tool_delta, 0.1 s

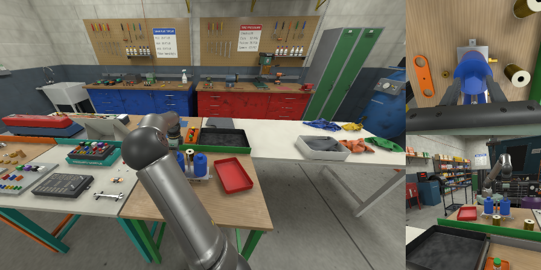R -151 515 591, 0 100 0, 3 0 100, 48. Base. Camera 693, 0 55 84, 100 0 0

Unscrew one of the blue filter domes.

R500500500500500559500
